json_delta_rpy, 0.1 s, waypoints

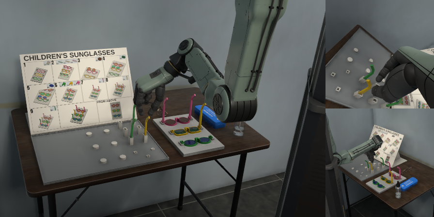R 430 -236 133, 14 -5 -99, 82 57 9, 3, tips 20 40 149, 21 72 150, 8 52 89, -13 48 79. Base. Camera 8 897 722, 27 -86 -43, -94 -33 6

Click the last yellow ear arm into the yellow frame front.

{"arm": {"position": {"x": -0.7, "y": 1.9, "z": -38.6}, "rotation": {"roll": 0.1, "pitch": 0.1, "yaw": 0.0}, "thumb": {"thumb_x": 0.0, "thumb_y": 0.2, "thumb_z": 0.0}, "index": {"index_x": -0.1, "index_y": 0.7, "index_z": 0.0}, "middle": {"middle_x": 0.5, "middle_y": 0.1, "middle_z": 0.2}, "ring": {"ring_x": 0.0, "ring_y": 0.0, "ring_z": 0.1}}, "base": {"forward": 0.2, "left": 0.1, "turn_left": 0.0}}
